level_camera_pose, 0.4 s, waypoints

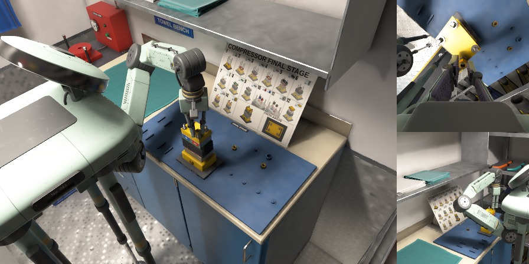R -62 687 713, 0 100 0, 100 0 2, 18. Base. Camera 912, -6 70 71, 100 9 0
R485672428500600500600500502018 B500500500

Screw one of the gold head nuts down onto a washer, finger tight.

R485673428500600500600500502009
